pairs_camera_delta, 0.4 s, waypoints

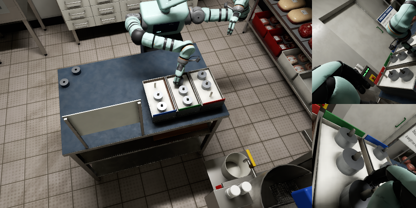R 142 -148 1395, 1 51 86, -50 75 -43, 47, tips 12 10 104, 18 70 105, 3 69 105. L 437 -430 1357, -14 81 57, 28 -52 81, 24, tips 12 -21 105, 18 -57 105, 4 -57 105. Base. Camera 2075, 0 -50 -87

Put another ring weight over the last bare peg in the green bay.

R: position x=+0 y=+0 z=+0 grip=+7 thumb thumb_x=+0 thumb_y=-3 thumb_z=+0 index index_x=+0 index_y=+4 index_z=+0 middle middle_x=+0 middle_y=+3 middle_z=+0 | L: position x=+0 y=+0 z=+0 rotation rx=+0.0 ry=+0.1 rz=+0.2 grip=-1 thumb thumb_x=+0 thumb_y=-1 thumb_z=+0 index index_x=+0 index_y=+0 index_z=+0 middle middle_x=+0 middle_y=+1 middle_z=+0 | base forward=+0 left=+0 turn_left=+0.0
